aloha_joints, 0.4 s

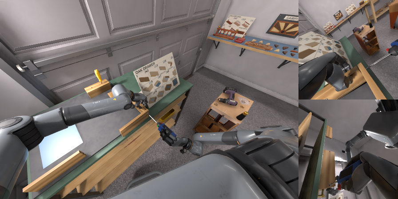R joints 2 67 -66 88 -146 -83 126, 337 -201 43, 93 36 8, -33 74 58, 36, tips 17 20 123, 26 71 125, 6 75 125, -14 68 121. L joints 68 33 -82 95 66 -38 16, 539 -118 82, -4 -5 -100, -41 91 -3, 11, tips 17 -36 121, 25 -64 124, 6 -65 124, -14 -65 121. Torso joints 722. Base. Camera 124 -26 634, 62 -22 -75, -33 -94 0
[1.182, 0.567, -1.428, 1.652, 1.148, -0.670, 0.275, 0.12, 0.017, -0.036, 0.121, 0.025, -0.064, 0.124, 0.006, -0.065, 0.124, -0.014, -0.065, 0.121, 0.042, 1.171, -1.154, 1.529, -2.551, -1.444, 2.205, 0.38, 0.017, 0.020, 0.123, 0.026, 0.071, 0.125, 0.006, 0.075, 0.125, -0.014, 0.068, 0.121, 0.722, 0.000, 0.000, 0.000]

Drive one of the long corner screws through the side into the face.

[1.180, 0.568, -1.429, 1.653, 1.142, -0.668, 0.280, 0.00, 0.024, -0.071, 0.102, 0.023, -0.040, 0.114, 0.006, -0.052, 0.118, -0.014, -0.059, 0.119, 0.049, 1.168, -1.153, 1.528, -2.553, -1.441, 2.210, 0.23, 0.022, 0.064, 0.106, 0.024, 0.043, 0.115, 0.005, 0.057, 0.118, -0.016, 0.068, 0.121, 0.722, 0.000, 0.000, 0.000]
